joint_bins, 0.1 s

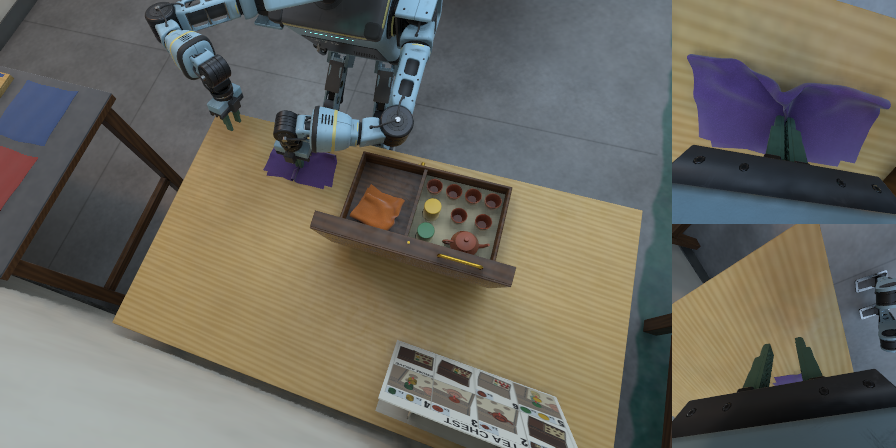R joints 127 58 -86 123 87 -91 -15, 472 -251 90, 18 0 -98, -97 17 -18, 32. L joints 111 9 -78 86 76 -98 75, 516 -13 14, 1 -1 -100, 0 100 -1, 2. Torso joints 314. Base. Camera 1070 459 1222, -30 -22 -93, -33 94 -11

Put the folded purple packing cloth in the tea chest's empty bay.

128 128 128 128 128 128 128 74 129 128 129 128 129 127 128 5 128 128 128 128
